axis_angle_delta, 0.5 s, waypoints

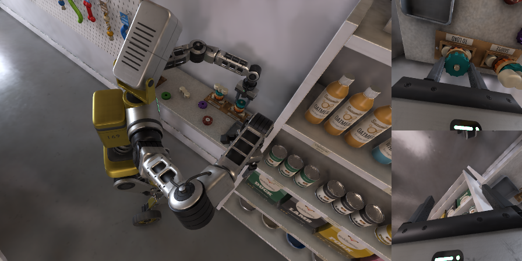R 365 -289 260, 0 0 -100, 0 100 0, 110. L 584 111 94, 0 0 -100, -60 80 0, 52. Base. Camera 53 -572 925, 23 53 -81, 96 -25 11

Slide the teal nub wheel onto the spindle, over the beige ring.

right position: 0.0 0.0 0.0
left position: 0.0 0.0 -0.6; rotation: 0.05 -0.49 0.87 0.3; gripper: 4.2
base: 0.0 0.0 0.0
